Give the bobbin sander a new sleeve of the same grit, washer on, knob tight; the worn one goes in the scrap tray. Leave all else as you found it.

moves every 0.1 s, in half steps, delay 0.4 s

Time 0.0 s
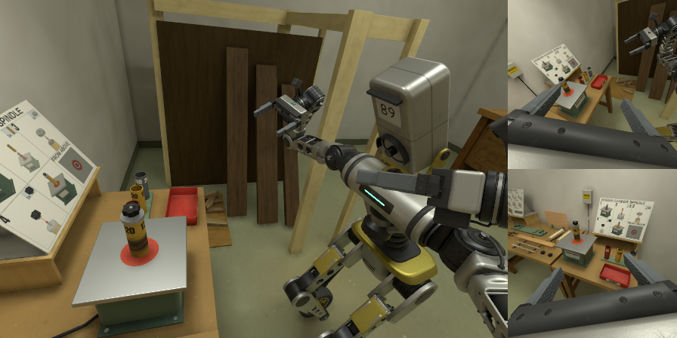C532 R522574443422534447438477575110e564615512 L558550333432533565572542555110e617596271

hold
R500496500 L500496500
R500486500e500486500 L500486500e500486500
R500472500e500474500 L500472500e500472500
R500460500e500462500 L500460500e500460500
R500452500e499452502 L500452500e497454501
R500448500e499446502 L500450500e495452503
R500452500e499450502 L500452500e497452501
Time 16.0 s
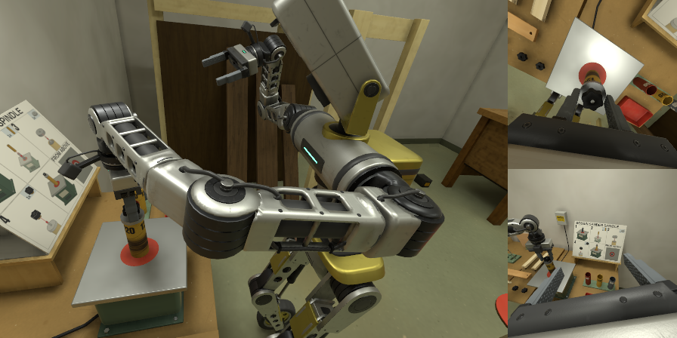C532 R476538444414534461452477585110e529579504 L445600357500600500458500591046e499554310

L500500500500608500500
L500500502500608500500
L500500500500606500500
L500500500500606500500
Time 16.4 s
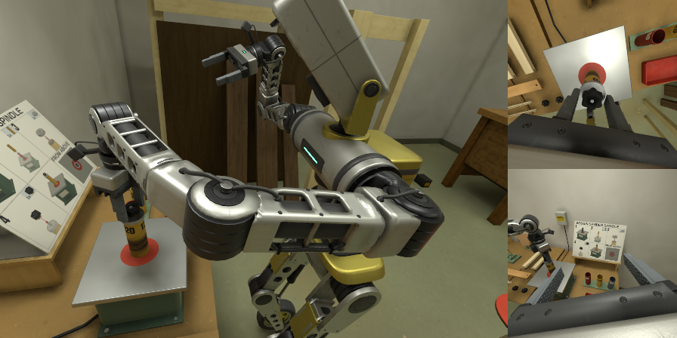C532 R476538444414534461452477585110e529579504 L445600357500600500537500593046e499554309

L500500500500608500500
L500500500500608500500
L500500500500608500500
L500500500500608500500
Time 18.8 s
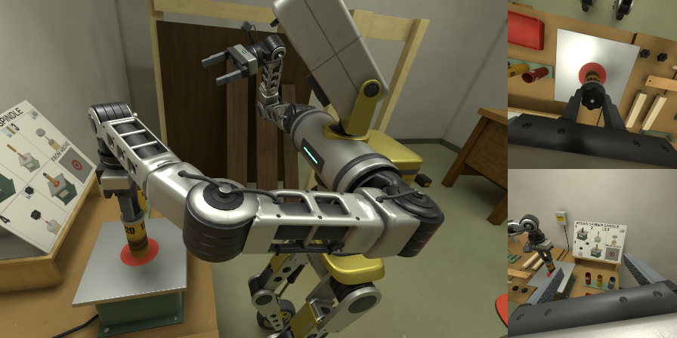C532 R476538444414534461452477585110e529579504 L445600357500600500529500404036e499555310

L500500500500392500500
L500500500500392500500
L500500500500392500500
L500500500500392500500
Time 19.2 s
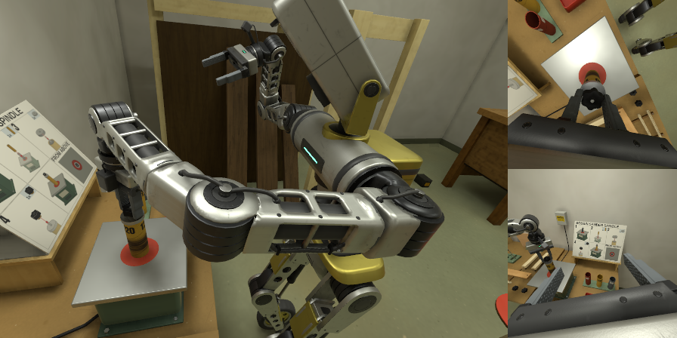C532 R476538444414534461452477585110e529579504 L445600357500600500584500446036e499555309

L500500500500392500500
L500500500500392500500
L500500500500392500500
L500500500500392500500
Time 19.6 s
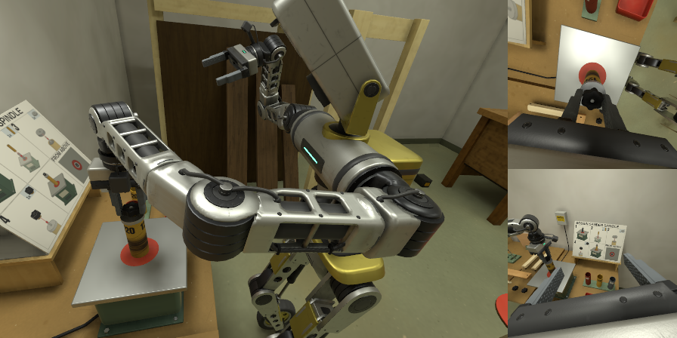C532 R476538444414534461452477585110e529579504 L445600357500600500594500533036e499555309

L500500500500392500500
L500500500500392500500
L500500500500392500500
L500500500500392500500
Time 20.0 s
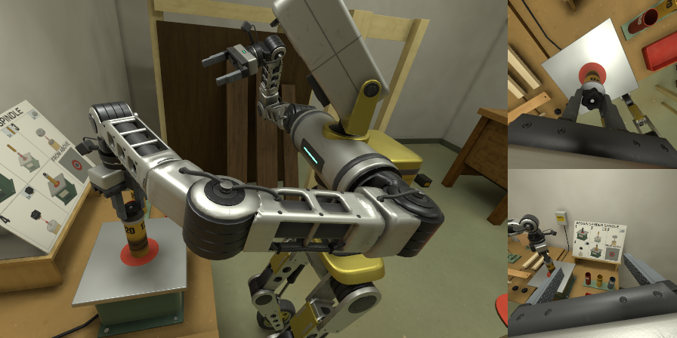C532 R476538444414534461452477585110e529579504 L445600357500600500542500591036e499554309

L500500500500394500500
L500500500500394500500
L500500500500392500500
L500500500500392500500
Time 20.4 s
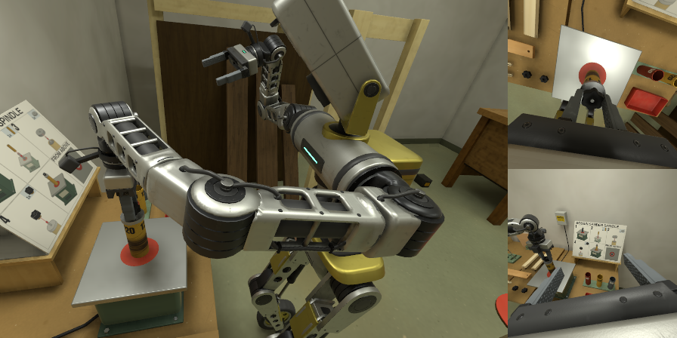C532 R476538444414534461452477585110e529579504 L445600357500600500463500593036e499554310

L500500500500392500500
L500500500500392500500
L500500500500400500500
L500500500500436500500
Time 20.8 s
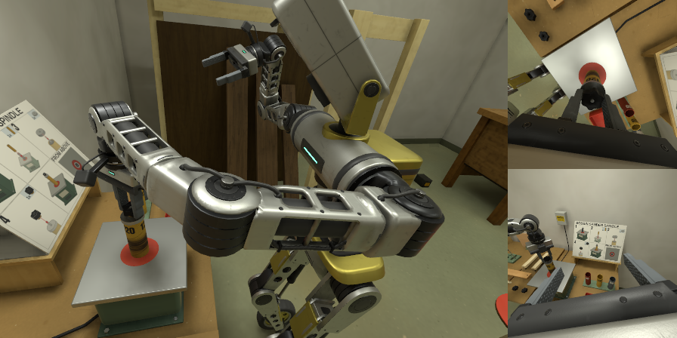C532 R476538444414534461452477585110e529579504 L445600357500600500412500547036e499553310

hold
hold
hold
L500500500500500500510
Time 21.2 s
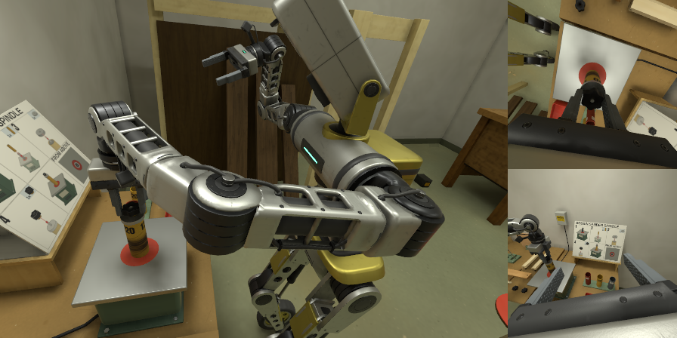C532 R476538444414534461452477585110e529579504 L445600357500600500406500466036e499552310

hold
hold
hold
L500500500500524500500
L500500500500566500500
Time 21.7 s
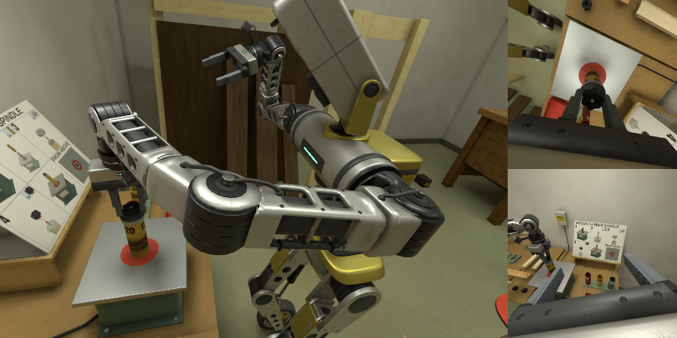C532 R476538444414534461452477585110e529579504 L445600357500600500408500462037e499552310

L500500500500596500500
L500500500500606500500
L500500500500608500500
L500500500500608500500
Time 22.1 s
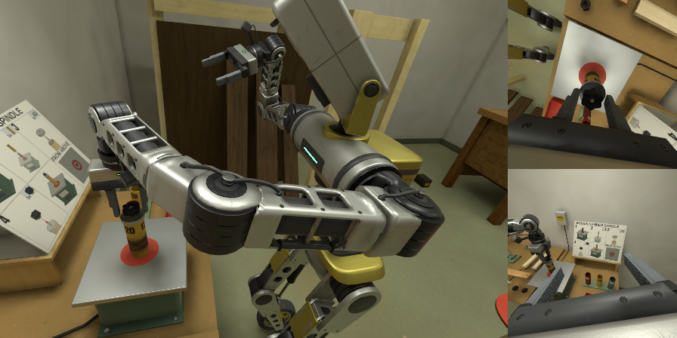C532 R476538444414534461452477585110e529579504 L445600357500600500407500464046e499552310

L500500500500608500500
L500500500500608500500
L500500500500608500500
L500500500500608500500
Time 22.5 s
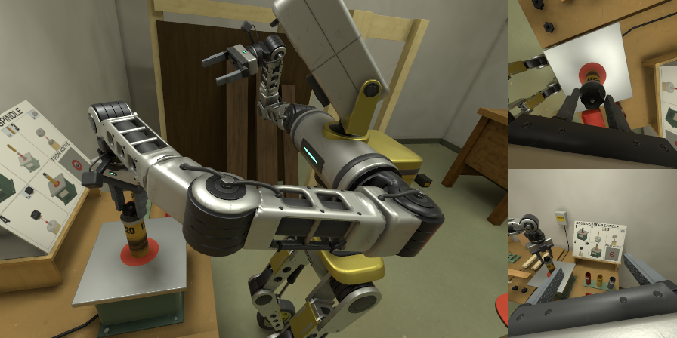C532 R476538444414534461452477585110e529579504 L445600357500600500409500542046e499553310

L500500500500608500500
L500500500500608500500
L500502500500606500500
L500502500500606500500
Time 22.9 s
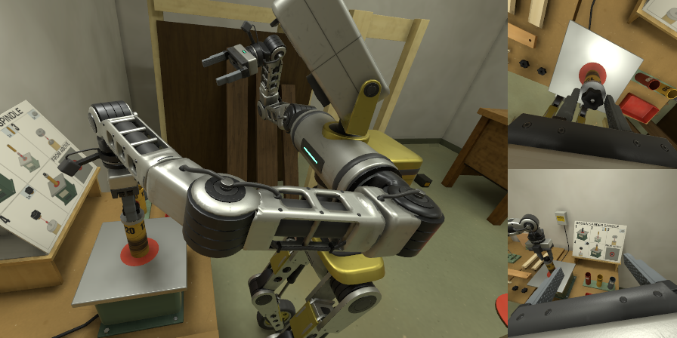C532 R476538444414534461452477585110e529579504 L445600357500600500467500595046e499553310

L500500500500608500500
L500498500500608500500
L500500500500608500500
L500500500500608500500
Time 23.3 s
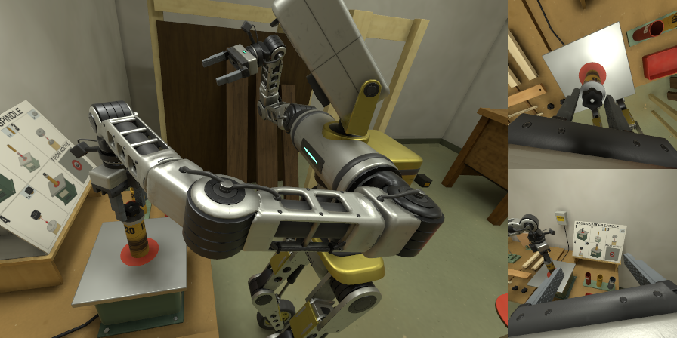C532 R476538444414534461452477585110e529579504 L445600357500600500545500589046e499554310

L500500500500608500500
L500500500500608500500
L500500500500606500500
L500500500500606500500
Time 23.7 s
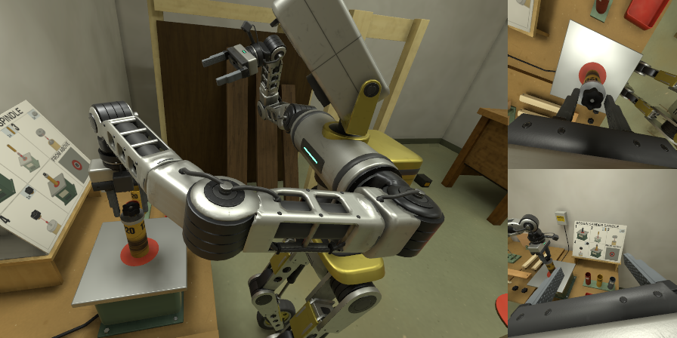C532 R476538444414534461452477585110e529579504 L445600357500600500596500529046e499555309

L500500500500608500500
L500500500500608500500
L500500500500608500500
L500500500498608500500
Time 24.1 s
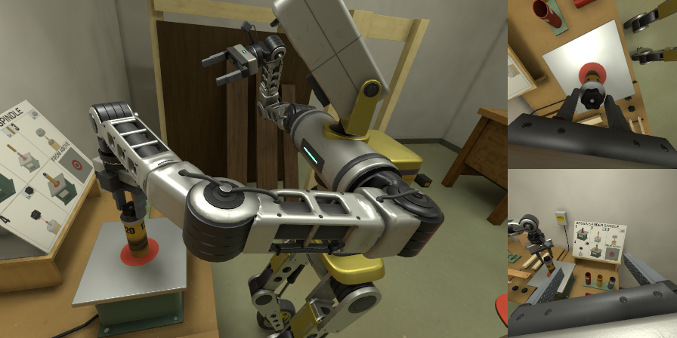C532 R476538444414534461452477585110e529579504 L445600357500600500587501451046e499555309

L500500500498584500500
L500500500500540500500
hold
hold
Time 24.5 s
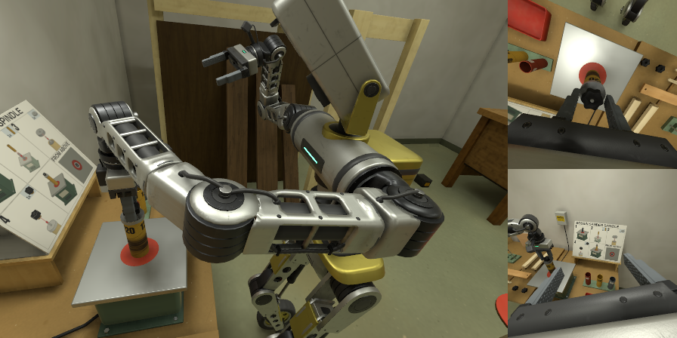C532 R476538444414534461452477585110e529579504 L445600357500600501525501403046e499555309

L500500500500500500479
hold
hold
L500500500
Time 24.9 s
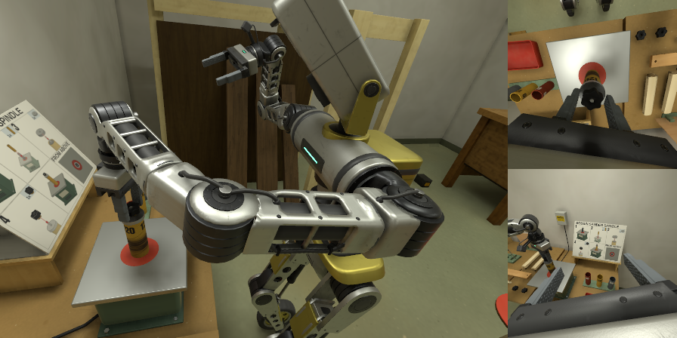C532 R476538444414534461452477585110e529579504 L445600357500600500487500401046e499555309

L500500500500476500500
L500500500500432500500
L500500500500402500500
L500500500500394500500
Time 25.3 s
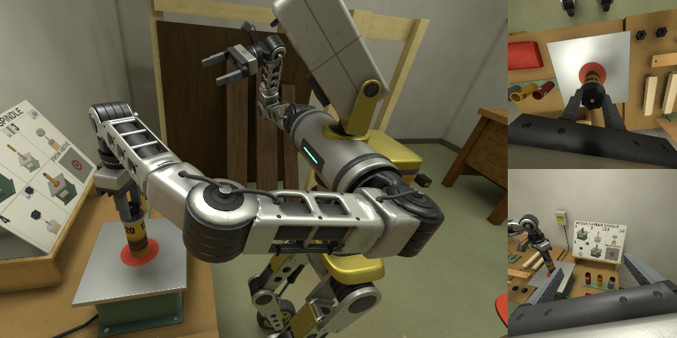C532 R476538444414534461452477585110e529579504 L445600357500600500487500401036e499555309

L500500500500392500500
L500500500500392500500
L500500500500392500500
L500500500500392500500
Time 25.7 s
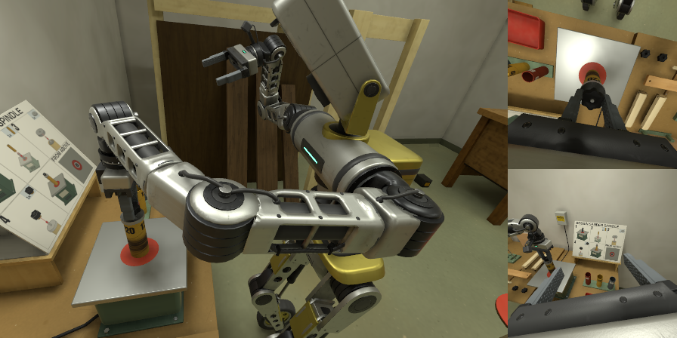C532 R476538444414534461452477585110e529579504 L445600357500600500529500404036e499555309

L500500500502392500500
L500500500502392500500
L500500500500392500500
L500500500500392500500
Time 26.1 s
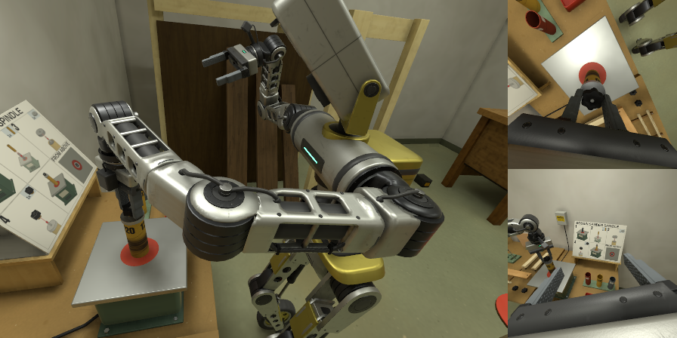C532 R476538444414534461452477585110e529579504 L445600357500600500589500455036e499555310

L500500500500392500500
L500500500500392500500
L500500500500392500500
L500500500500392500500
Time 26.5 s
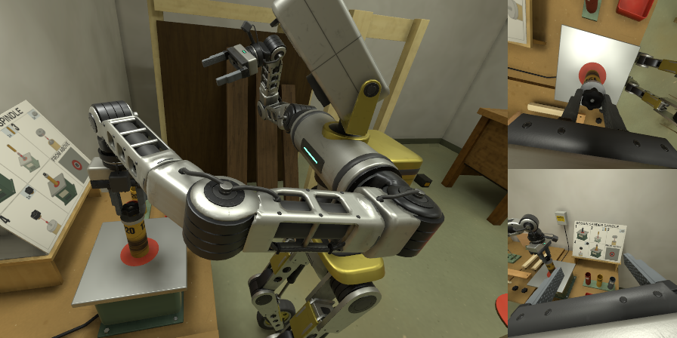C532 R476538444414534461452477585110e529579504 L445600357500600500594500533036e499554310

L500500500500394500500
L500500500500394500500
L500500500500392500500
L500500500500392500500
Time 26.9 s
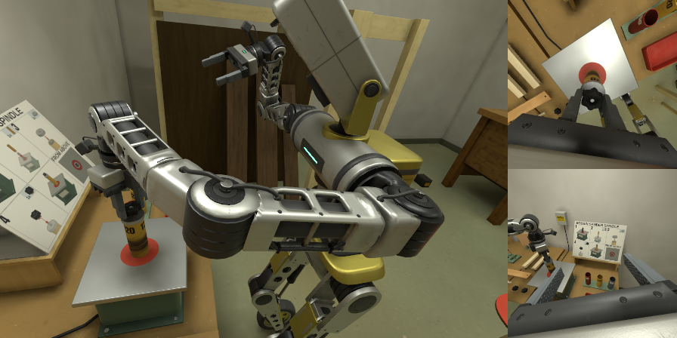C532 R476538444414534461452477585110e529579504 L445600357500600500541500591036e499554310

L500500500500392500500
L500500500500392500500
L500500500500392500500
L500500500500392500500
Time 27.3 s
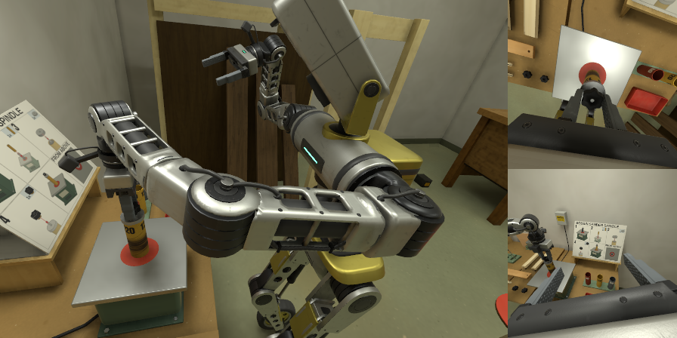C532 R476538444414534461452477585110e529579504 L445600357500600500463500593036e499553310

L500500500500392500500
L500500500500392500500
L500500500500416500500
L500500500500458500500
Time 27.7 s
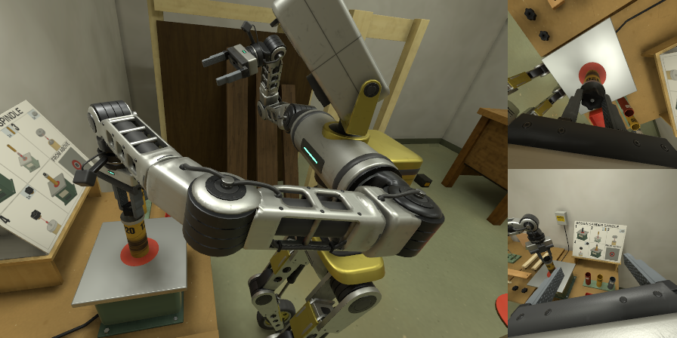C532 R476538444414534461452477585110e529579504 L445600357500600500407500538036e499553310

hold
hold
L500500500500500500510
hold
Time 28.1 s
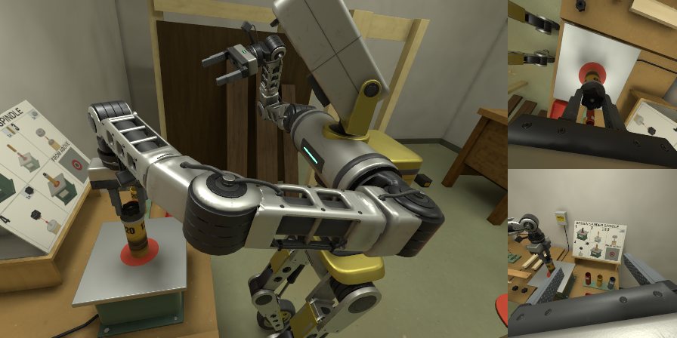C532 R476538444414534461452477585110e529579504 L445600357500600500406500466036e499552310

hold
hold
L500500500500508500500
L500500500500546500500
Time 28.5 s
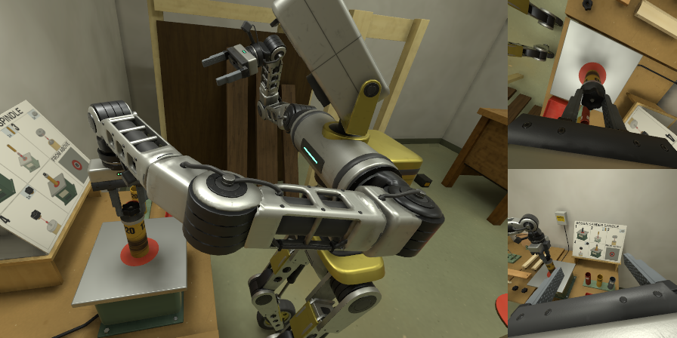C532 R476538444414534461452477585110e529579504 L445600357500600500408500461037e499552310

L500500500500586500500
L500500500500604500500
L500500500500606502500
L500500500500606502500
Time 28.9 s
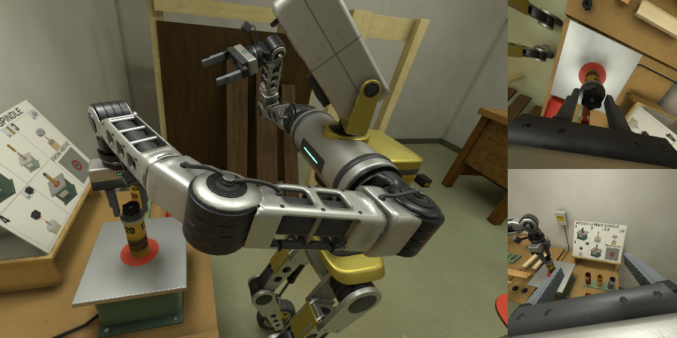C532 R476538444414534461452477585110e529579504 L445600357500600500407500463046e499552310

L500500500500608500500
L500500500498608500500
L500502502500608500500
L500500500500608500500
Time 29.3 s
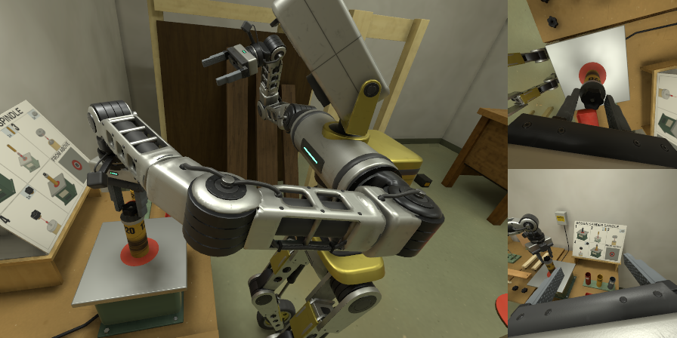C532 R476538444414534461452477585110e529579504 L445600357500600500405500532046e499553309

L500500500500608500500
L500500500500608500500
L500500500500608500500
L500500500500606500500
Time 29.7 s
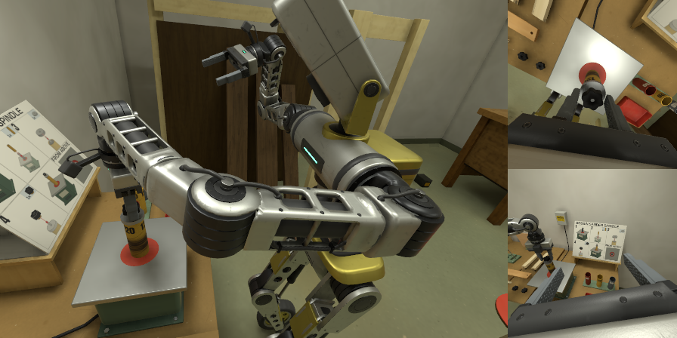C532 R476538444414534461452477585110e529579504 L445600357500600500458500591046e499553309

L500500500500606500500
L500500500500608500500
L500500500500608500500
L500500500500608500500
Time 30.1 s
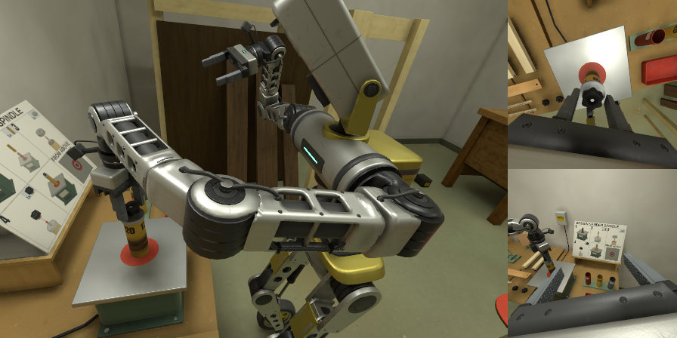C532 R476538444414534461452477585110e529579504 L445600357500600500536500593046e499554310

L500500500500608500500
L500500500500608500500
L500500500500608500500
L500500500500606500500
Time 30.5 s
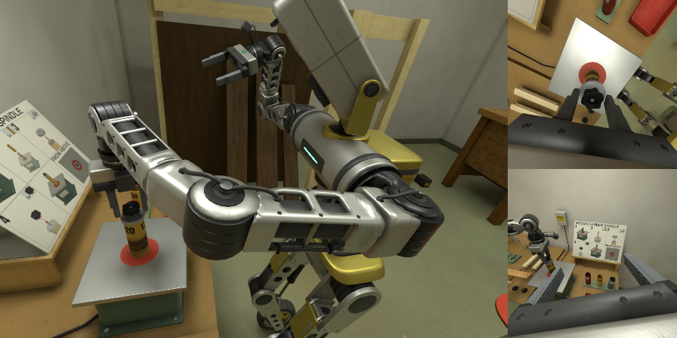C532 R476538444414534461452477585110e529579504 L445600357500600500592500539046e499554310

L500500500500606500500
L498500500500608500500
L498500500500608500500
L500500500500608500500
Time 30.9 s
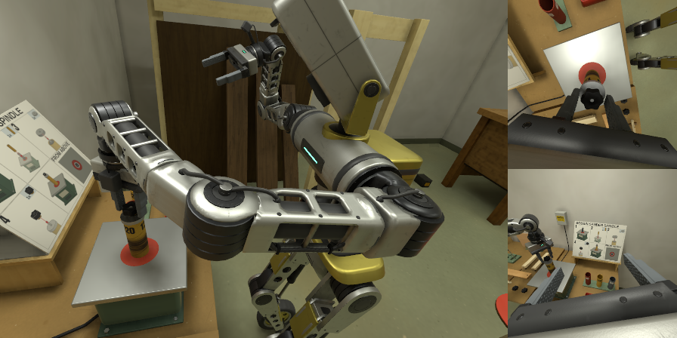C532 R476538444414534461452477585110e529579504 L446600357500600500592500460046e499555310

L500500500500600500500
L500500500500562500500
L500500500500522500500
L500500500500504500500
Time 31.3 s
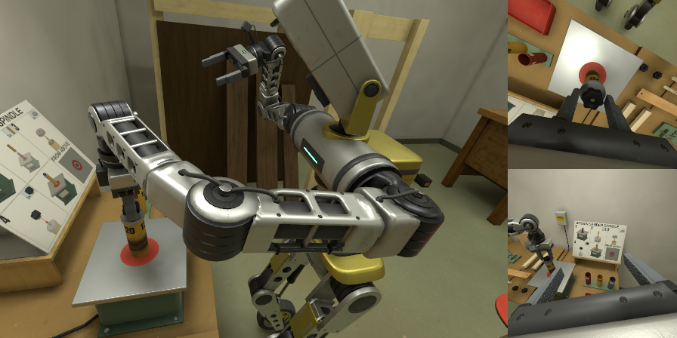C532 R476538444414534461452477585110e529579504 L445600357500600500535500406046e499555310

L500500500500500500479
hold
hold
hold
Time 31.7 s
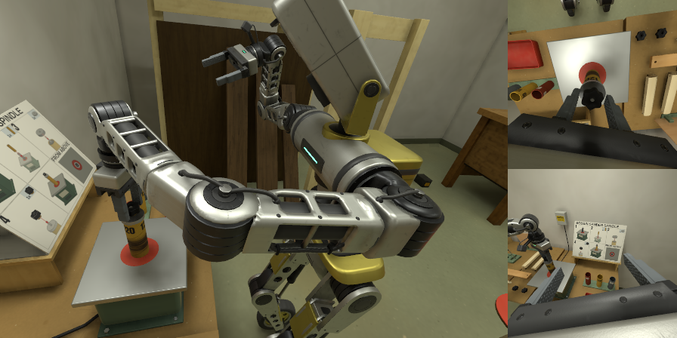C532 R476538444414534461452477585110e529579504 L445600357500600500488500401046e499555310

L500500500500492500500
L500500500500456500500
L500500500500416500500
L500500500500396500500
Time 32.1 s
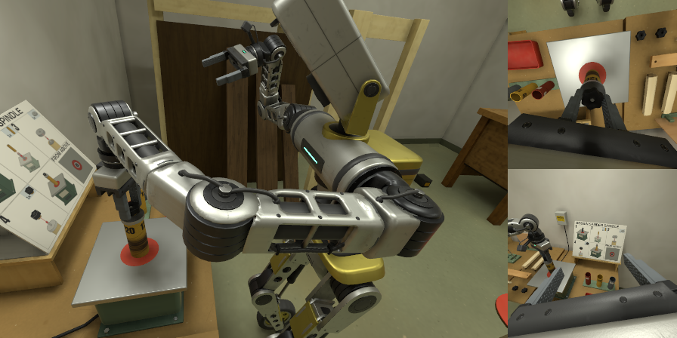C532 R476538444414534461452477585110e529579504 L445600357500600500488500401036e499555310

L500500500500392500500
L500500500500392500500
L500500500500392500500
L500498500500392500500
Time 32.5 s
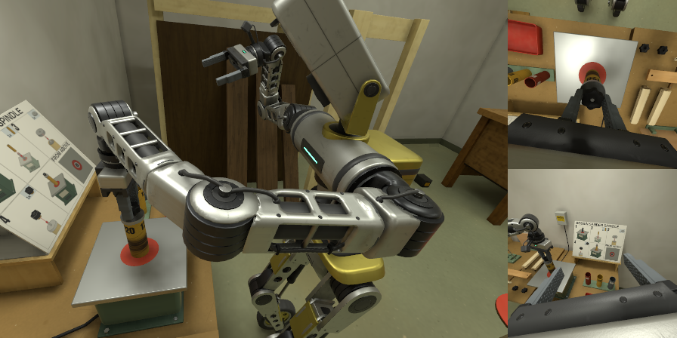C532 R476538444414534461452477585110e529579504 L445600357500600500520500402036e499555310

L500498500500392500500
L500498500500392500500
L500498500500392500500
L500498500500392500500
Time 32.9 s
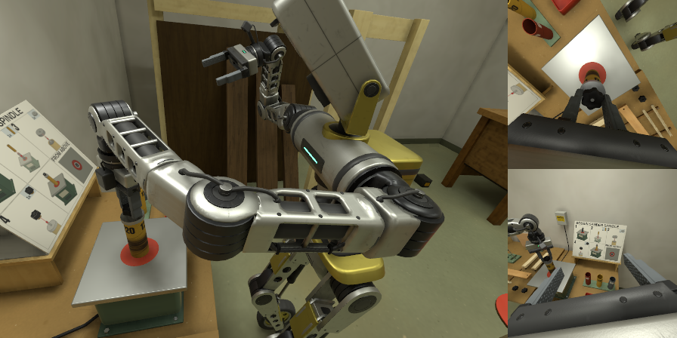C532 R476538443414534461452477585110e529579504 L445600357500600500584500446036e499555310

L500498500500392500500
L500498500500392500500
L500496500500394500500
L500496500500394500500
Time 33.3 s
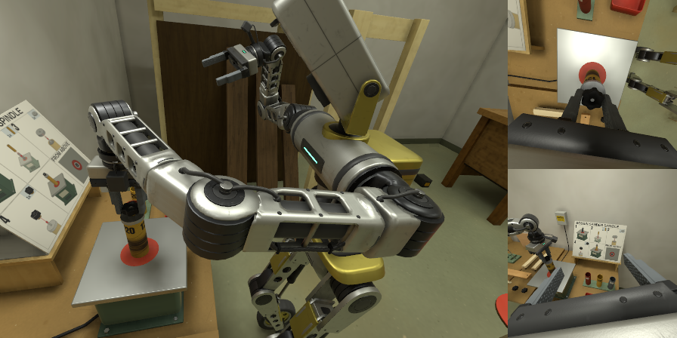C532 R476538444414534461452477585110e529579504 L445600357500600500597500524036e499554310

L500496500500392500500
L500496500500392500500
L500496500500392500500
L500496500500392500500
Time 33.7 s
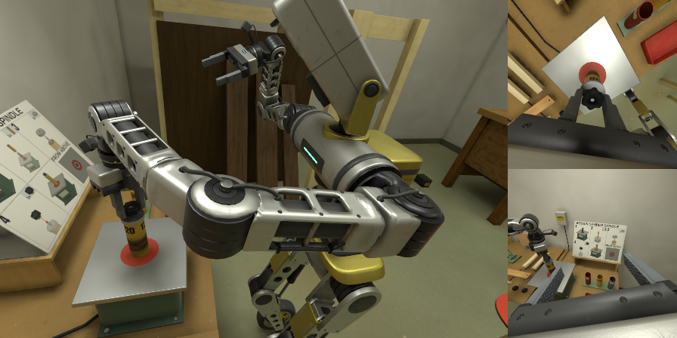C532 R476538444414535461452477585110e529579504 L445599357500600500551500586036e499554310

L500496500500392500500
L500496500500392500500
L500494500500392500500
L500494500500392500500
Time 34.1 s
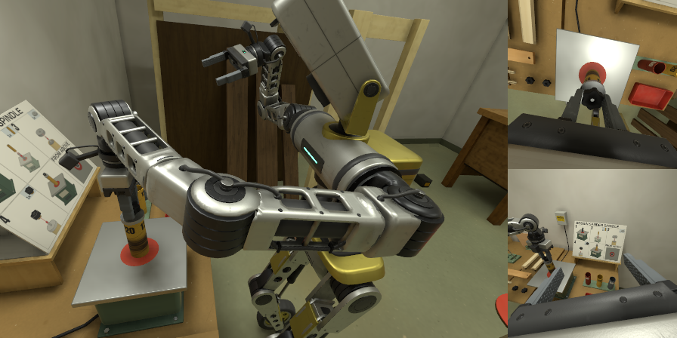C532 R476538444414535461452477585110e529579504 L446599357500600500473500596036e499553310

L500494500500392500500
L500494500500392500500
L500494500500400500500
L500494500500438500500
